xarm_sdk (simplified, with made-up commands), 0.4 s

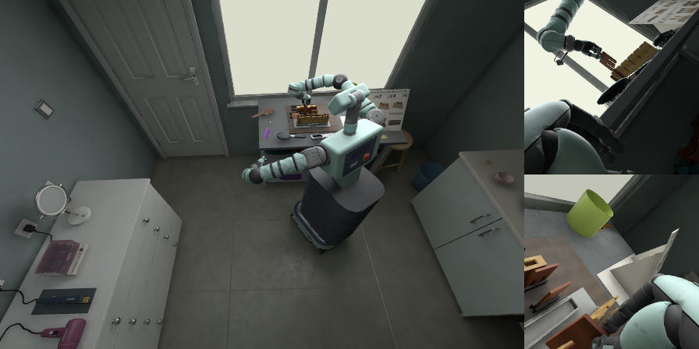R 564 -143 953, -2 -8 -100, -33 -94 8, 0, tips 13 32 105, 14 45 106, 6 38 53. L 463 296 706, 35 -60 -71, -24 68 -69, 18, tips 13 -24 105, 18 -55 105, 3 -55 106. Base. Camera -398 812 1996, 49 -28 -82, -54 -84 -4
right.set_servo_cartesian([563.7, -142.6, 952.9, 175.4, -0.2, -19.5])
right.set_gripper_position(0)
right.move_thumb(12.7, 32.1, 104.5)
right.move_index(13.6, 44.9, 105.9)
right.move_middle(5.7, 37.7, 52.7)
left.set_servo_cartesian([462.7, 295.6, 705.9, -135.8, 5.5, -155.3])
left.set_gripper_position(192)
left.move_thumb(12.9, -23.9, 104.7)
left.move_index(17.5, -54.7, 105.4)
left.move_middle(2.9, -54.8, 105.7)
base.move(0.0, 0.0, 0.0)

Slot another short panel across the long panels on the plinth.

right.set_servo_cartesian([555.3, -135.3, 946.7, 175.4, -0.1, -30.4])
right.move_thumb(14.4, 41.1, 101.5)
right.move_index(15.1, 35.6, 102.6)
right.move_middle(5.7, 37.8, 52.7)
left.set_servo_cartesian([462.6, 295.6, 705.9, -135.8, 5.5, -155.3])
left.set_gripper_position(193)
left.move_thumb(12.8, -24.2, 104.6)
left.move_index(17.6, -55.3, 105.2)
left.move_middle(2.9, -54.7, 105.7)
base.move(0.0, -0.2, 0.0)
